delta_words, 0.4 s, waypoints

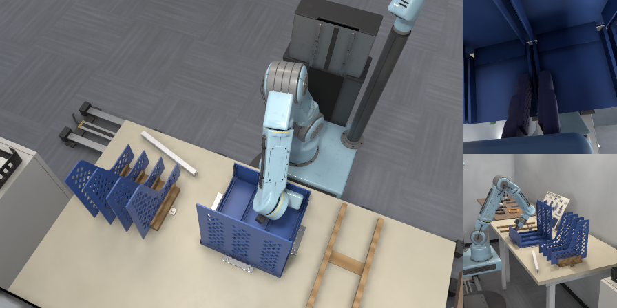R 143 1185 574, 24 78 57, -92 -1 40, 10. Base. Camera 1252, -1 86 51, 100 1 0

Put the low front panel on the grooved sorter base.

R down 11 tipaway 0 close 10 B500500500
